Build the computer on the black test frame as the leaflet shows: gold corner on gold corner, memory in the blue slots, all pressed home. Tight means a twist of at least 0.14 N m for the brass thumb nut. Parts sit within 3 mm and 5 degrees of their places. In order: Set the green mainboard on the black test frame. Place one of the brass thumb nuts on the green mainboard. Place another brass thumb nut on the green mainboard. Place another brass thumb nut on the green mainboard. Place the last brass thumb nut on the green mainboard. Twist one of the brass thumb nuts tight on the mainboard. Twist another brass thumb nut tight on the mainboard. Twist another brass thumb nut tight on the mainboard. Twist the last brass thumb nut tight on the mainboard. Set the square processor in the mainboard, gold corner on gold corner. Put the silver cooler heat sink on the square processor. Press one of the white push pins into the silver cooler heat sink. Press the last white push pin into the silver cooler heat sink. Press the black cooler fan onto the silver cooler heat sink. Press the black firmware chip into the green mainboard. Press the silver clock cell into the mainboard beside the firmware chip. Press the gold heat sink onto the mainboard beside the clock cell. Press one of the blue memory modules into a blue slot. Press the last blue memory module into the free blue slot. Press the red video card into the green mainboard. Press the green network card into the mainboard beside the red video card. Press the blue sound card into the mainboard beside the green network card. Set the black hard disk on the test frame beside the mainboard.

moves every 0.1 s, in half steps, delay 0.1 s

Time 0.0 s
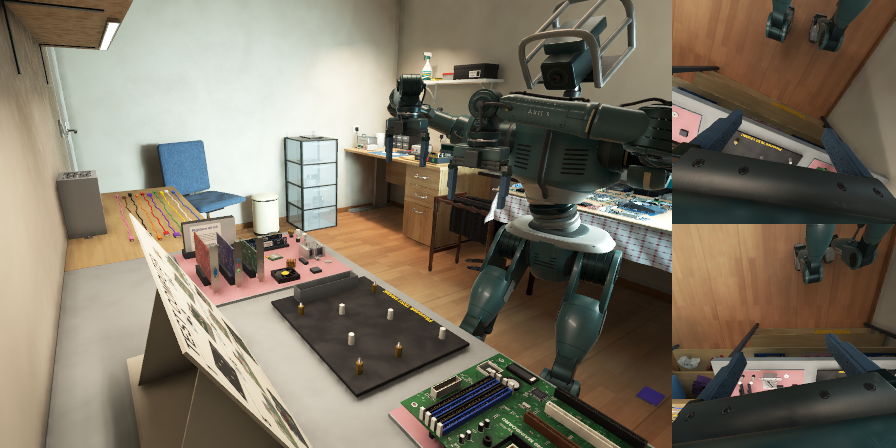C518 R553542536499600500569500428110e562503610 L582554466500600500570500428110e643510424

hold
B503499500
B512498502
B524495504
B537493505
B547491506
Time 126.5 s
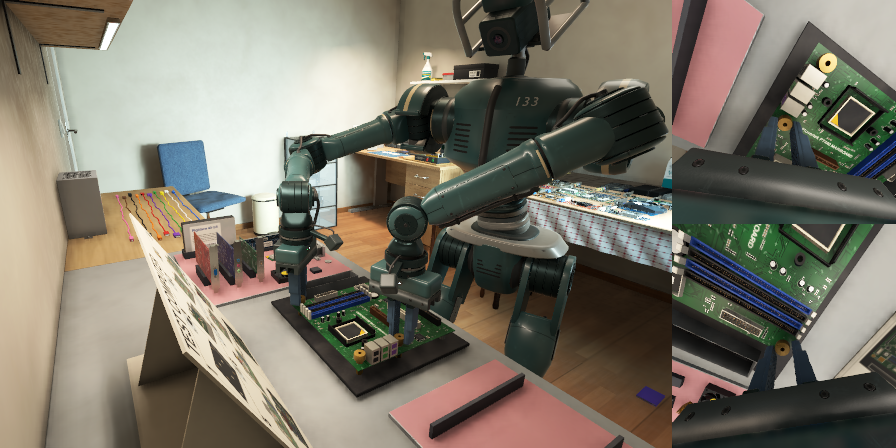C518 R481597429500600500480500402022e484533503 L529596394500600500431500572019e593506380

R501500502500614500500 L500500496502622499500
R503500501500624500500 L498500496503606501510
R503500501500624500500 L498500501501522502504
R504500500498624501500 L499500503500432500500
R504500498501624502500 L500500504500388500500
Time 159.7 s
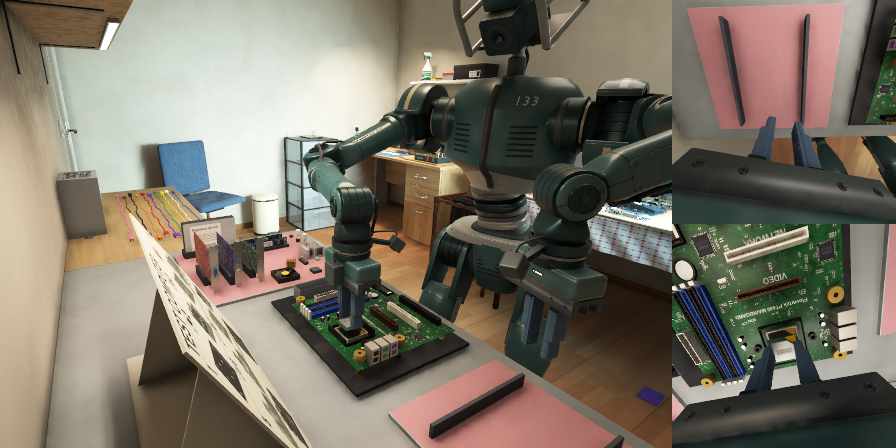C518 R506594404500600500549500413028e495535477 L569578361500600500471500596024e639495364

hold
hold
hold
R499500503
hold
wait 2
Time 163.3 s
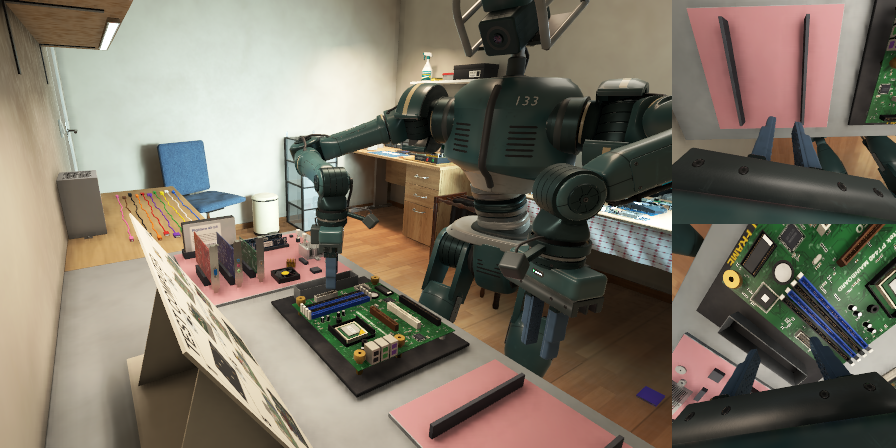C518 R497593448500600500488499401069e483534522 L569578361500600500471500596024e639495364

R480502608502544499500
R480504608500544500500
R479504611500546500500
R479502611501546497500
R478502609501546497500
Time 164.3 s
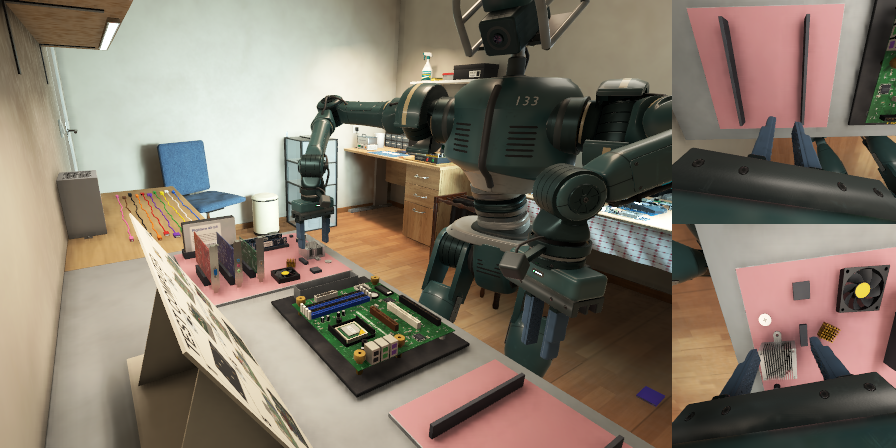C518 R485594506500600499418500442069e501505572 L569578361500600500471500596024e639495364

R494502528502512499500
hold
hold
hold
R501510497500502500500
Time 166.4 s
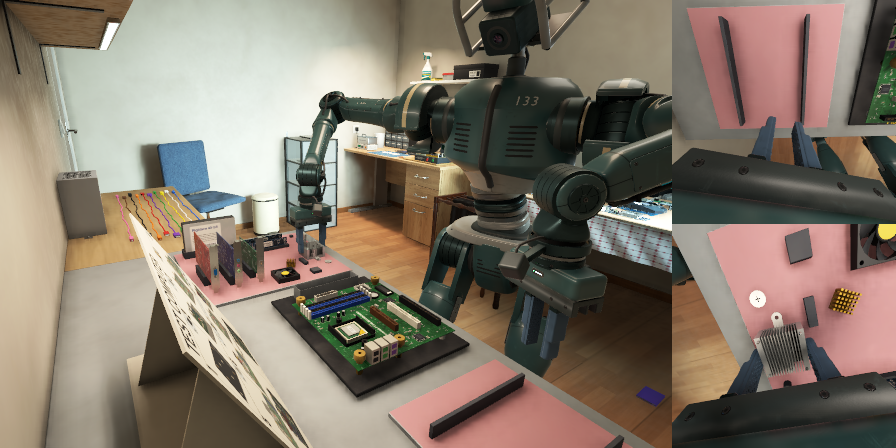C518 R483602514500600500412500452057e502504572 L569578361500600500471500596024e639495364

R503440477
R507434454
R513452426
R518480406500498500500
R520496397
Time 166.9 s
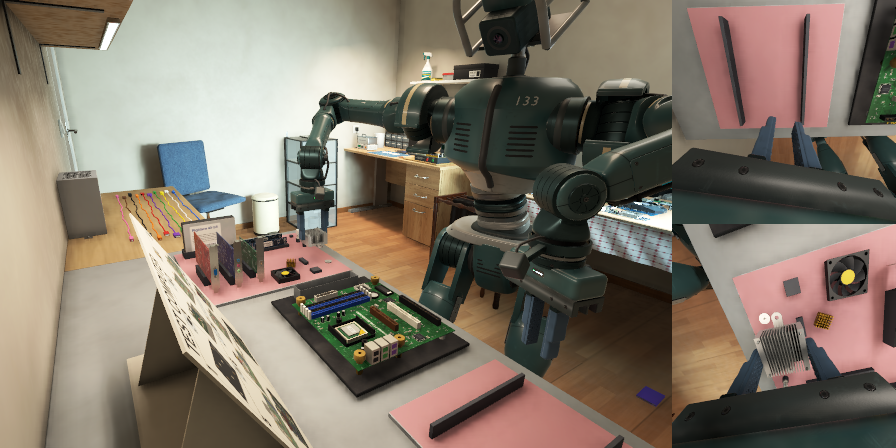C518 R486588502500600500412500452057e501505572 L569578361500600500471500596024e639495364

R520500397
R520500397e450564415
R520500397500498500500
R520500397
R520502397
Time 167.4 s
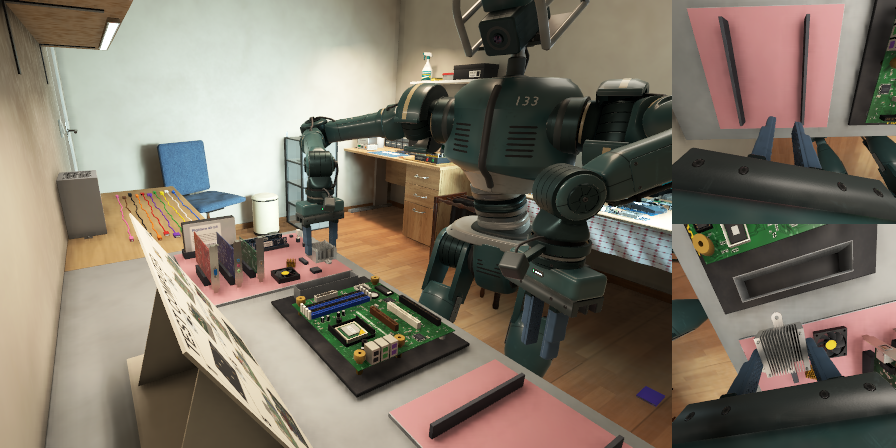C518 R492589474501600500413501451057e487523551 L569578361500600500471500596024e639495364

R520500397498498501500
R522500396
R520500397
R520500397
R520500397
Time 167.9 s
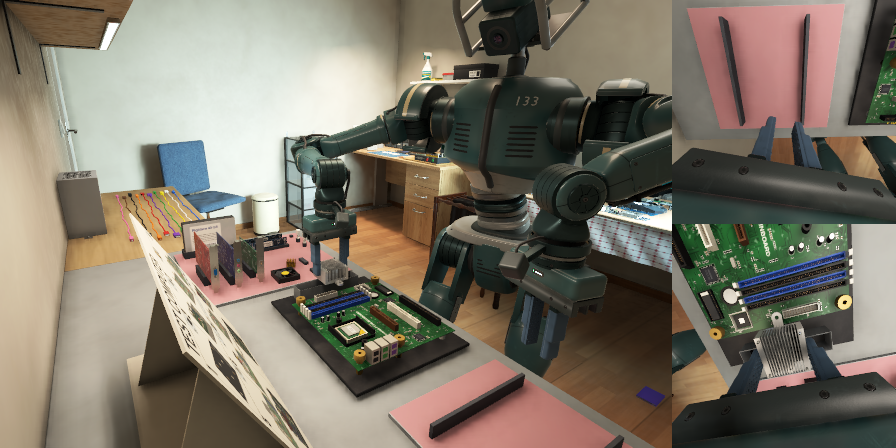C518 R497589446501600500413501451057e483535522 L569578361500600500471500596024e639495364

R520500397498498501500
R520500397
R520498397
R521498398
R519498404
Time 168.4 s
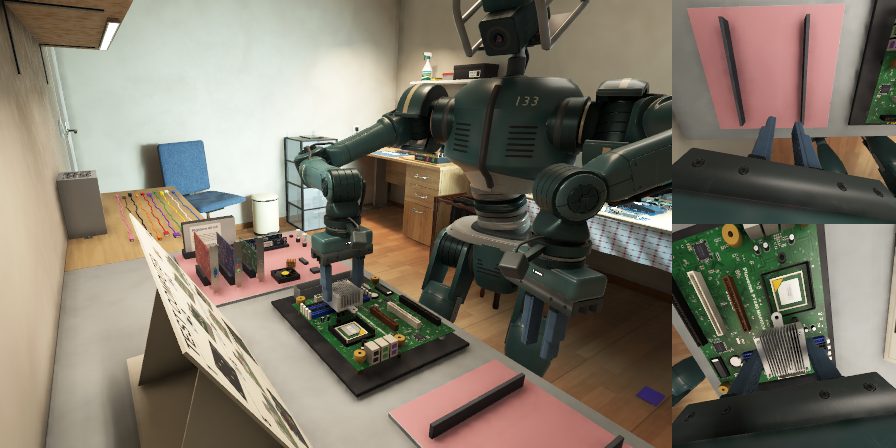C518 R504589418501600500413501450057e488538495 L569578361500600500471500596024e639495364

R514500425498498501500
R509500449
R503500475
hold
hold
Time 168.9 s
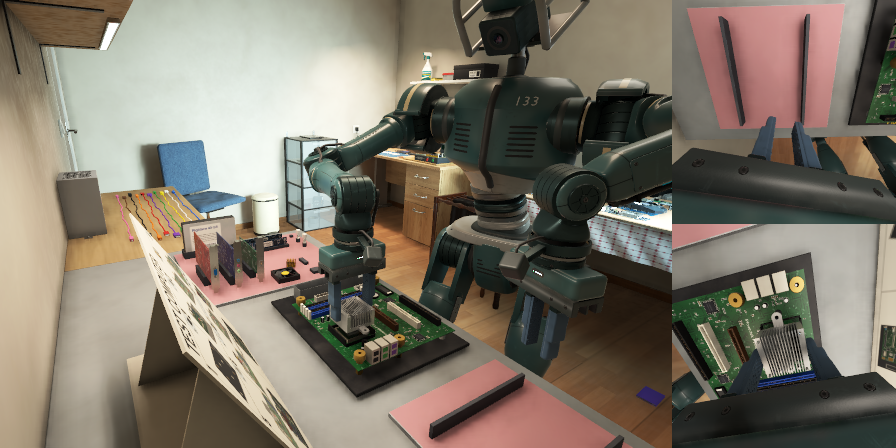C518 R507590404501600499414500449057e495537478 L569578361500600500471500596024e639495364

hold
R500512500
R500522500
R500524500
R500518500
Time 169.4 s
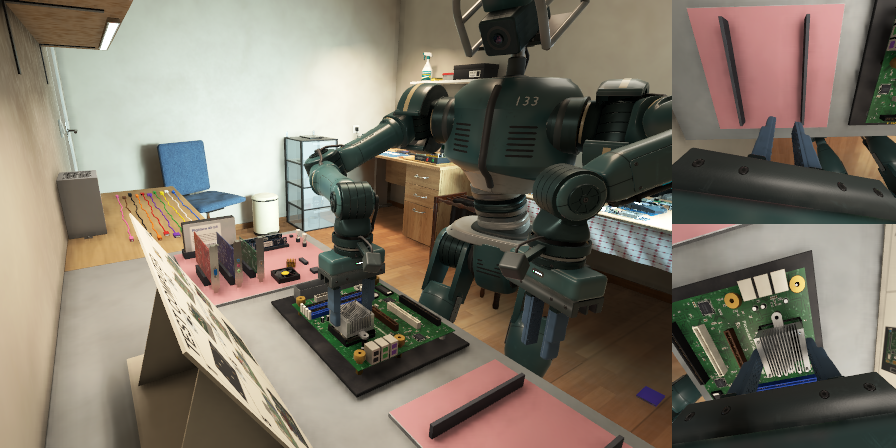C518 R507593404501600499414500449057e495538478 L569578361500600500471500596024e639495364

hold
hold
hold
R501504502502500499510
hold
R500502500
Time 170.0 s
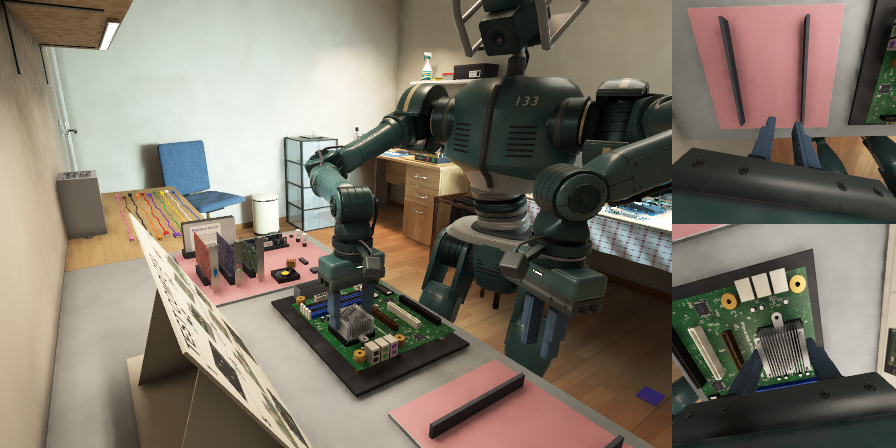C518 R507594404501600499414500449058e496538478 L569578361500600500471500596024e639495364

hold
hold
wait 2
R500478500
R500454500500500500460
R499424503500500500460
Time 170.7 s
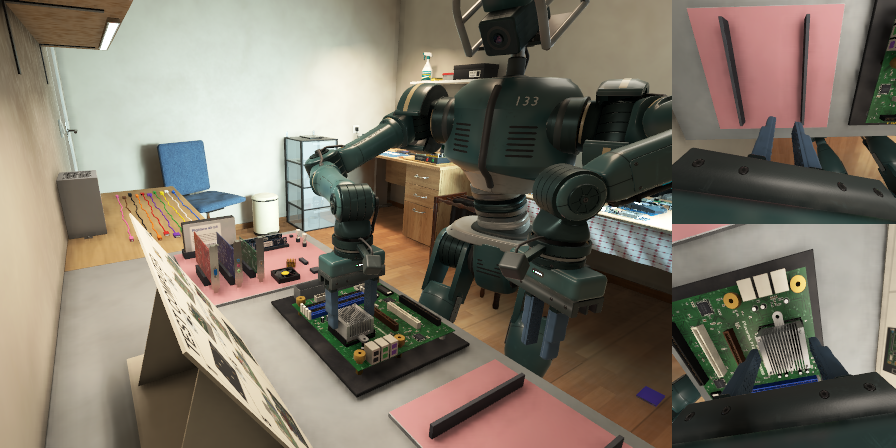C518 R507591404501600500414501449067e496538478 L569578361500600500471500596024e639495364

R498412512500500500460
R489442548500500500468
R479484586
R475508608
R476512609
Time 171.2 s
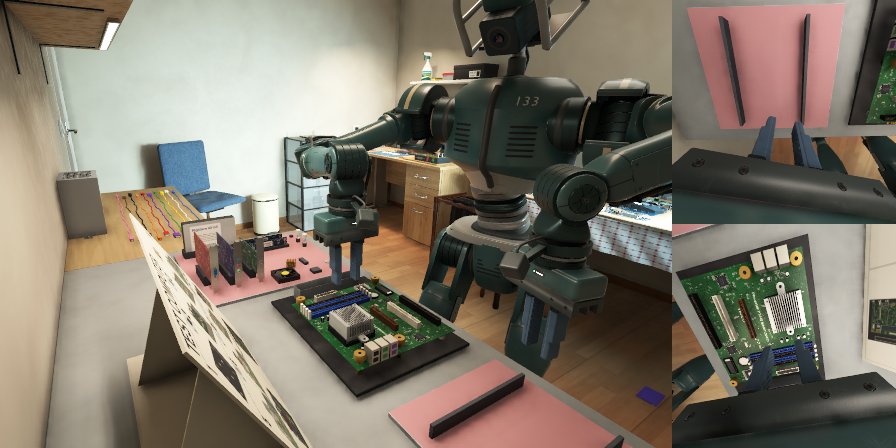C518 R503578416501600499414500449025e489532486 L569578361500600500471500596024e639495364

R476514609
R476514609
R476514609
R478514609
R477512607
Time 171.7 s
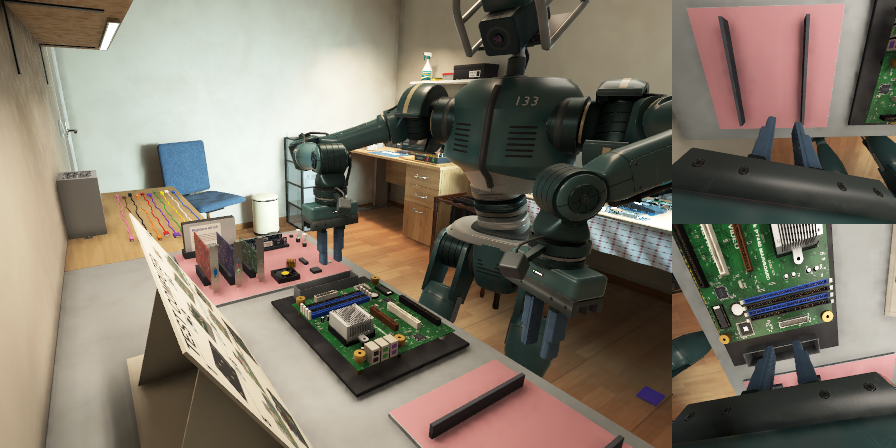C518 R496581445501600499414500449025e482533516 L569578361500600500471500596024e639495364

R475512608
R475512608
R477512607
R477512607
R475512608
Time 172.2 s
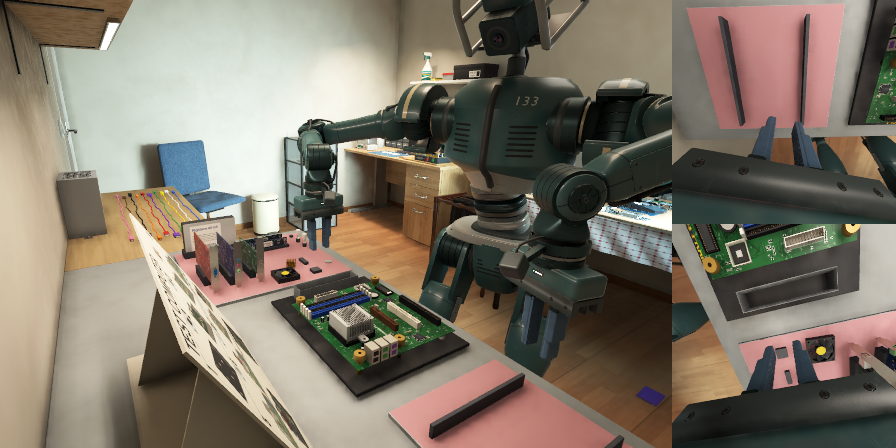C518 R490584474500600499414500449025e486525546 L569578361500600500471500596024e639495364

R475512608
R477512607
R475512608
R475512608
R474510606
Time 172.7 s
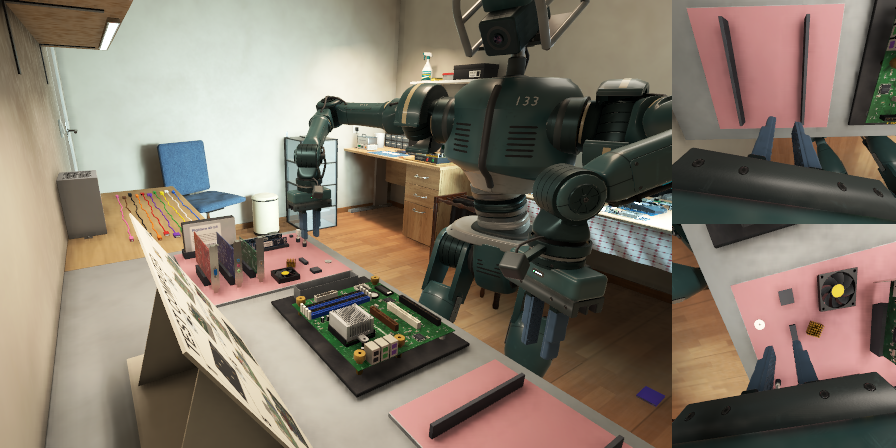C518 R482587503500600499414500449025e499508569 L569578361500600500471500596024e639495364

R476512605e555448540
R476512605
R477510601500498500500
R482508581
R488506555
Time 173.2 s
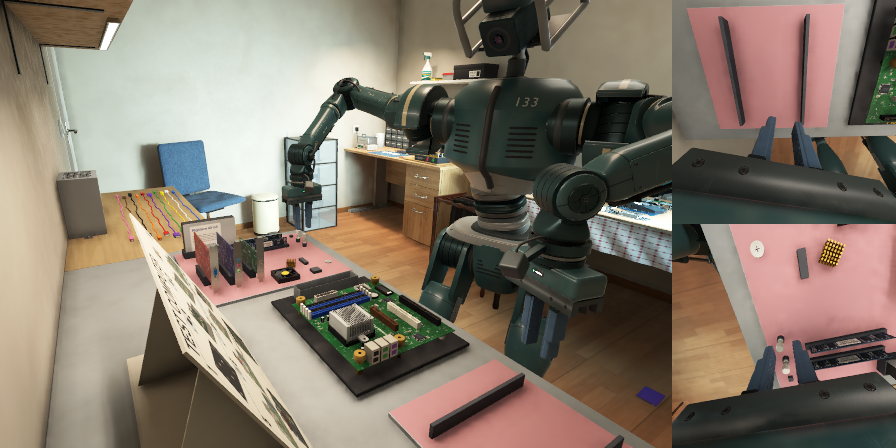C518 R476590530500600500415500448025e512494579 L569578361500600500471500596024e639496364

R494504526
L500500500
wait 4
R499500498
hold
hold
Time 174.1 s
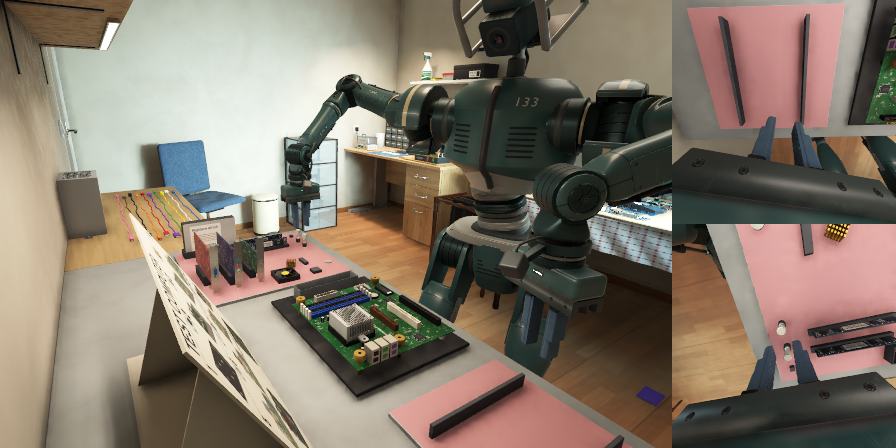C518 R474591535500600500415500448025e515491580 L569578361500600500471500596024e639496364

hold
R506506489
R511514480
R513524479
R511530485
R505526491
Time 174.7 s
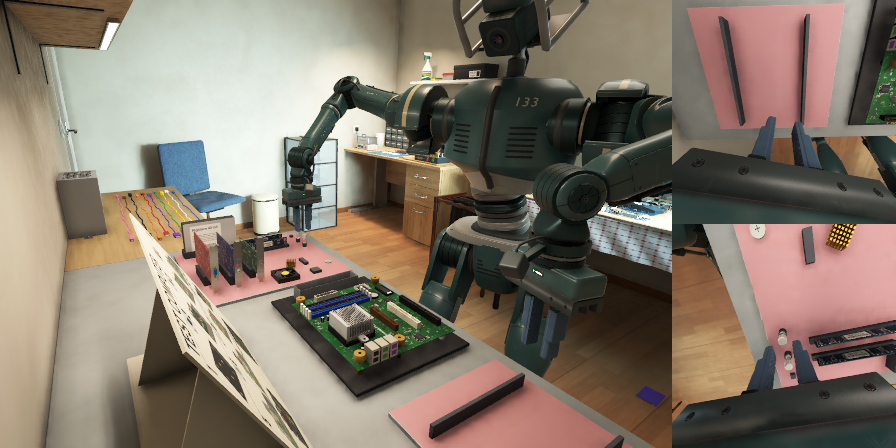C518 R476594532500600500415500448025e513493579 L569578361500600500471500596024e639496364

R501518497
R500510500
hold
hold
R500500500500500500475
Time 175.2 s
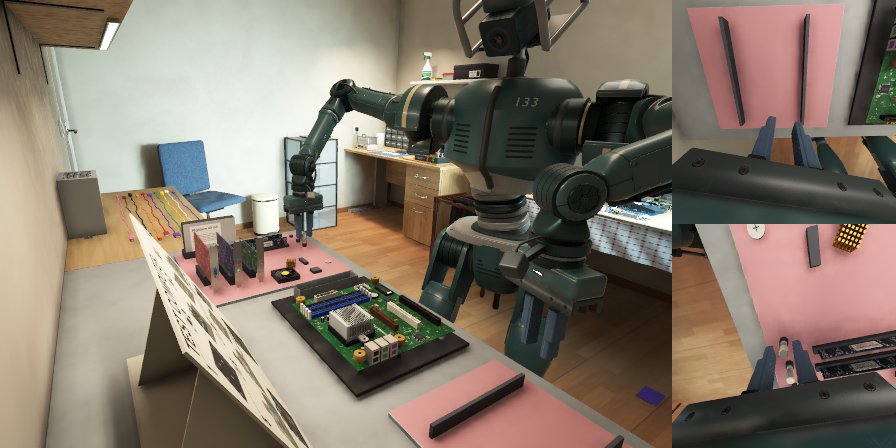C518 R477598531500600500415500448025e510495578 L569578361500600500471500596024e639496364

hold
hold
hold
hold
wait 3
R500480500
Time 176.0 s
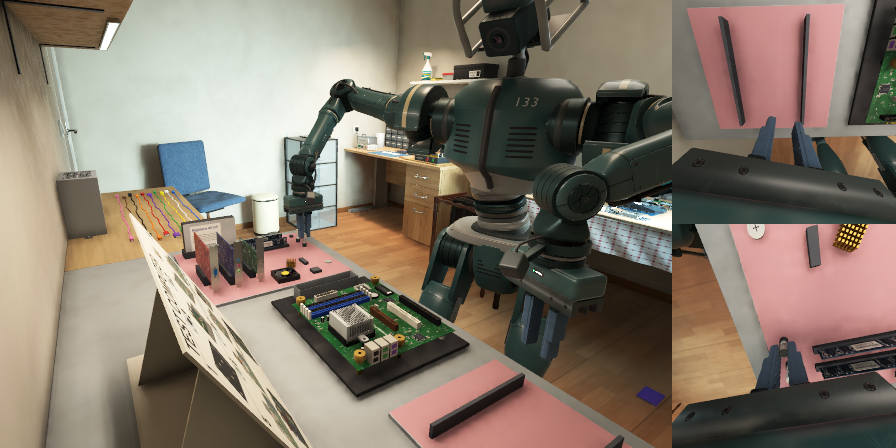C518 R477598531500600500415500448011e510495578 L569578361500600500471500596024e639496364

R500456500
R500428496
R503414486e532482515
R512436452
R520470418
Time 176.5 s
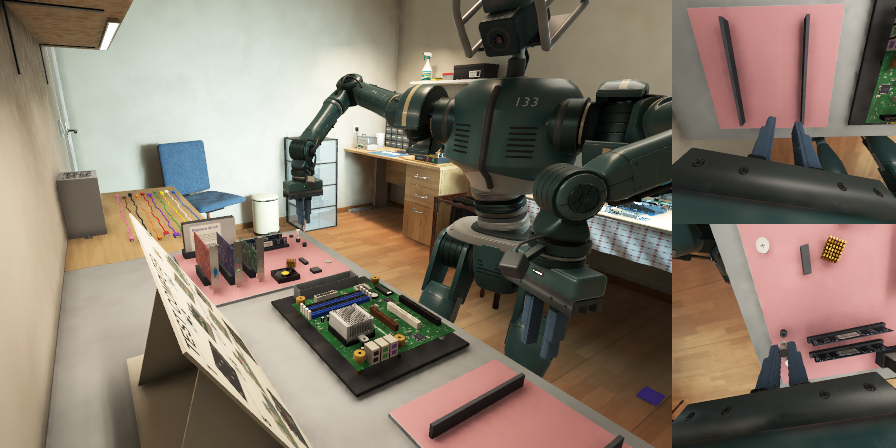C518 R477584530500600500415500448011e516491581 L569578361500600500471500596024e639495364

R523492399
R524498395
R526500394
R526500394
R524500395
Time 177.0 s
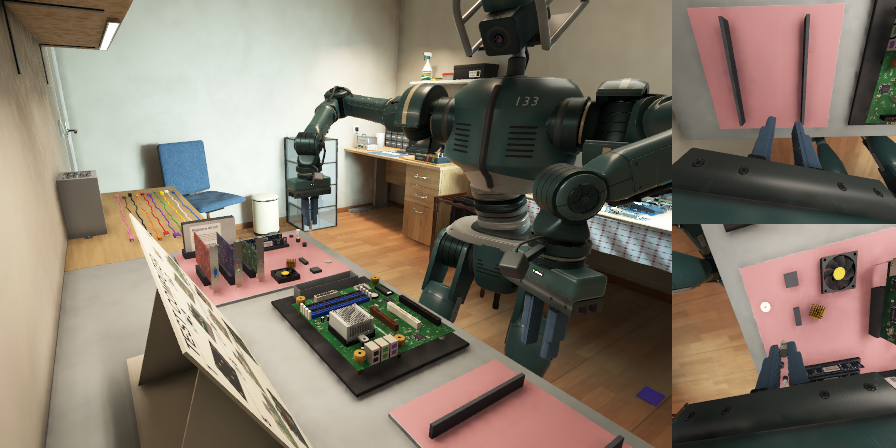C518 R484580505500600500415500448011e503502573 L569578361500600500471500596024e639495364

R524498395
R524498395
R526500394
R524500395e459560396
R524500395
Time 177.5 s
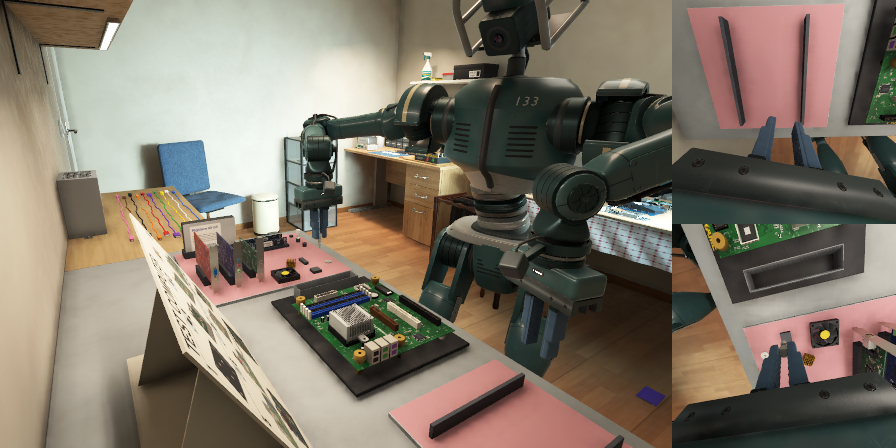C518 R491580476500600500414500448011e488523551 L569578361500600500471500596024e639495364

R526500396
R526500396
R526498394
R526498394499500503500
R526500394
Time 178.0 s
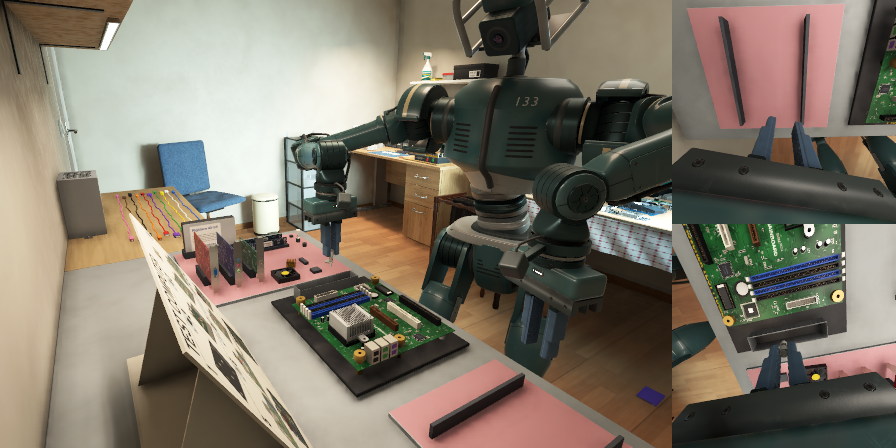C518 R498580448501600500414501448011e483535521 L569578361500600500471500596024e639495364

R524500395
R524500395
R524498397
R526498394
R524500395498502501500
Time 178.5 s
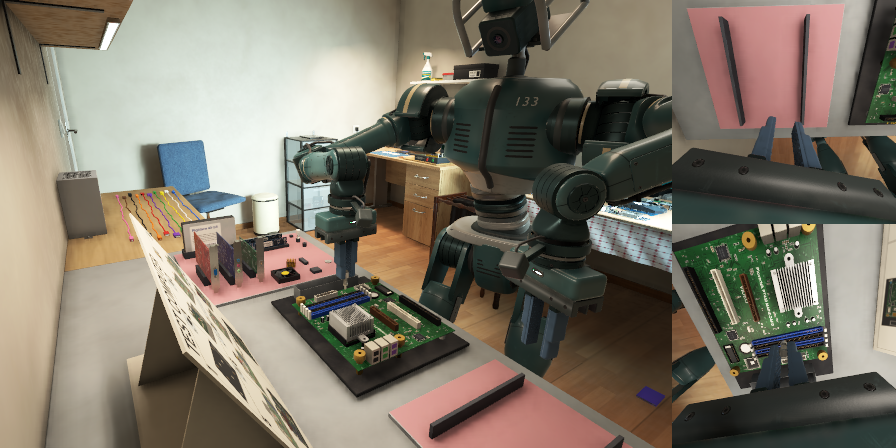C518 R505580420500600500414500448011e488537492 L569578361500600500471500596024e639495364

R523502398
R521506405
R516520433
R506530467
R501524491
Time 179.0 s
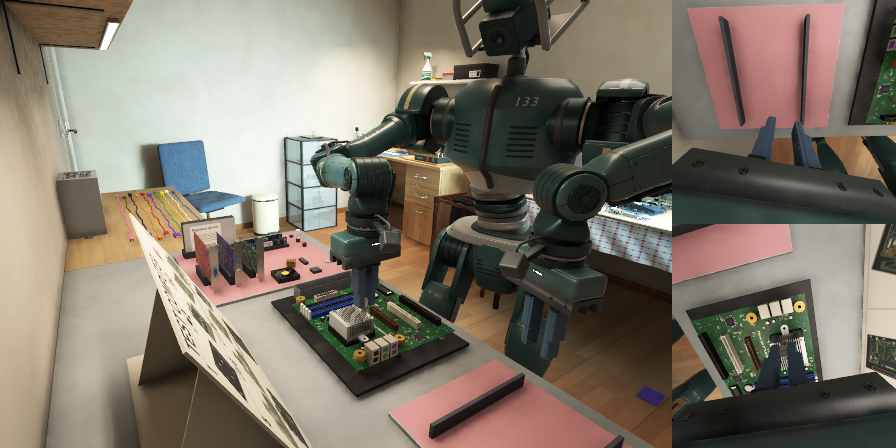C518 R512582396500600500414500449011e500534469 L569578361500600500471500596024e639495364

R499510498
hold
hold
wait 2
R499500503
hold
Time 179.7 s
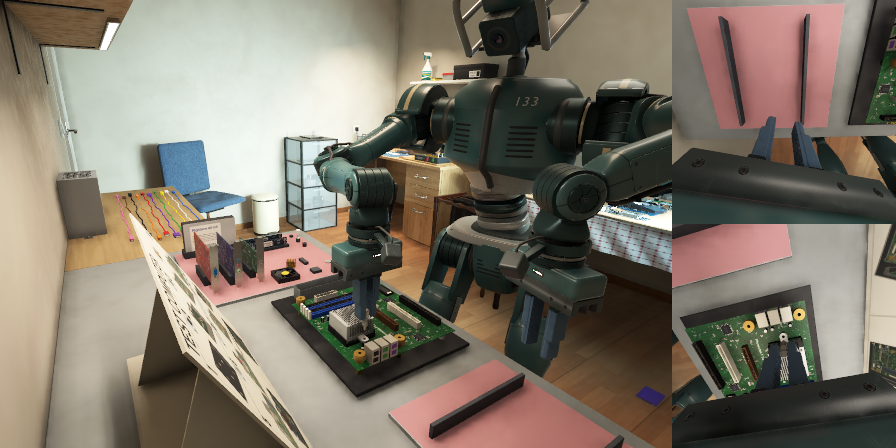C518 R512585395500600499414500449011e501535469 L569578361500600500471500596024e639495364

hold
hold
R500516500498500501500
R502530499496500502500
R502530499
R500522500
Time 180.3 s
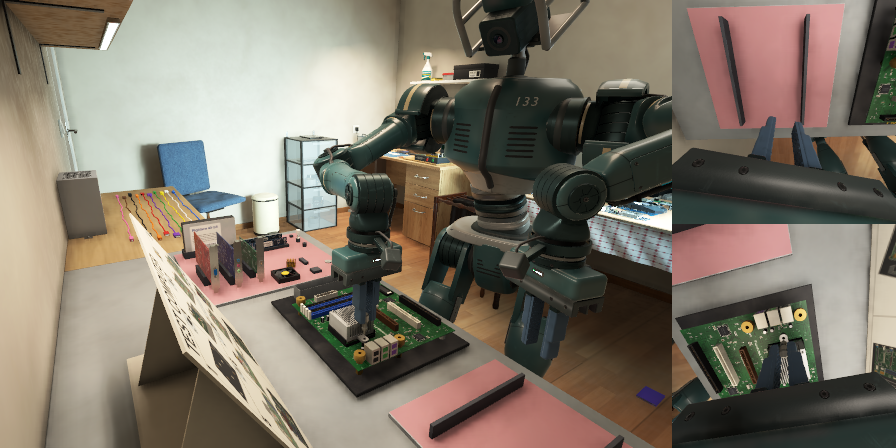C518 R512588395500600498414499449011e501537470 L569578361500600500471500596024e639495364

R500512500
hold
hold
R501518502
R500528500
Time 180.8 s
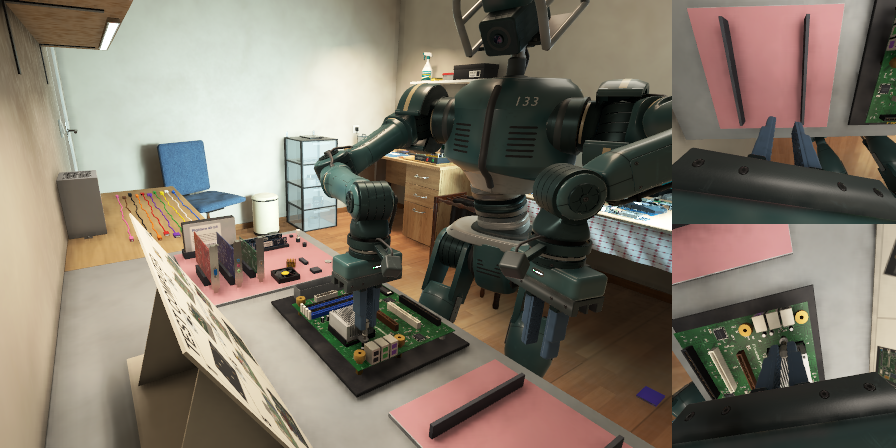C518 R512590395500600498414498449011e501538470 L569578361500600500471500596024e639495364

R498534501
R498540501
R499534503
R499532503
R499524503
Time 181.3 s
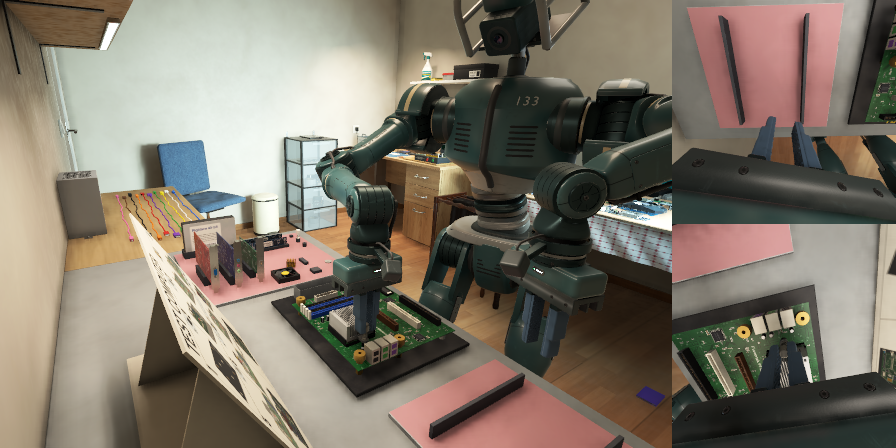C518 R512592395499600497414498449011e502538470 L569577361500600500471500596024e639495364

R499516503
R499506503
R499500503
R498498501
hold
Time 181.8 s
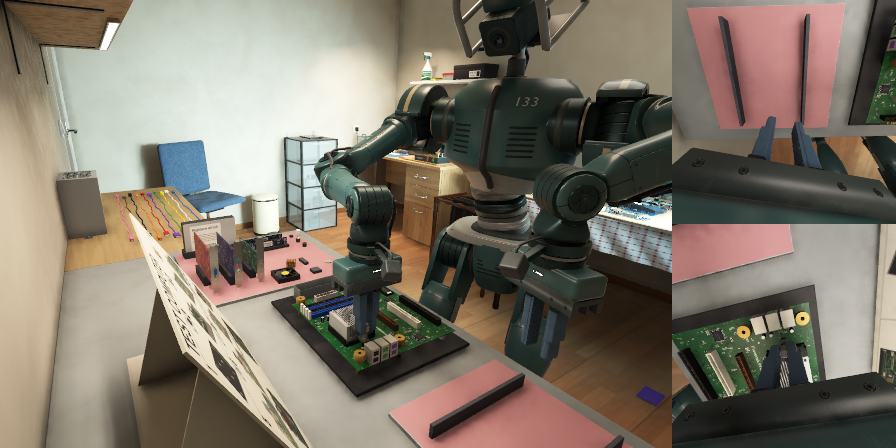C518 R512592395500600497414498449011e502538470 L569578361500600500471500596024e639496364

hold
hold
R499498503500500500511
R499500503
hold
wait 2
